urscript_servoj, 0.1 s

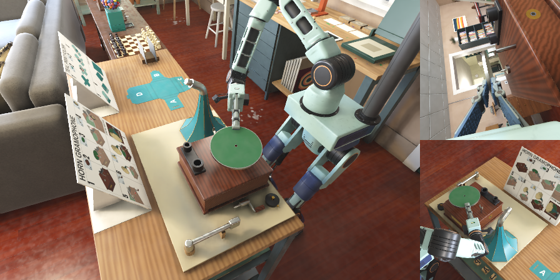R joints 84 55 36 128 52 63 -70, 391 -31 191, 50 86 -9, -5 -7 -100, 8. Torso joints 341. Base. Camera 767 506 794, -32 -62 -72, -90 44 1
servoj([1.4725, 0.9560, 0.6266, 2.2377, 0.9074, 1.0996, -1.2301])
rq_move(241)
set_torso([0.341])
set_base([0.000, 0.000, 0.0000])

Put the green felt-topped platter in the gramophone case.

servoj([1.4593, 1.0175, 0.6006, 2.2100, 0.8902, 1.0908, -1.2562])
rq_move(255)
